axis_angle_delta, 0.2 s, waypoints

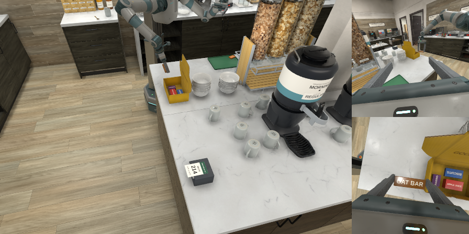R 362 -615 138, 17 26 -95, 66 -75 -9, 108. L 524 100 377, 0 -98 -17, -100 0 3, 128. Base. Camera 1125 -2006 1110, -31 64 -70, 90 44 0

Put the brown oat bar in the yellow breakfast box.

right position: 5.9 -11.1 -0.1; rotation: -0.21 -0.27 0.94 2.1; gripper: 10.7
left position: 0.0 0.0 0.0; rotation: -0.74 -0.62 0.26 0.1
base: 0.1 0.0 0.0
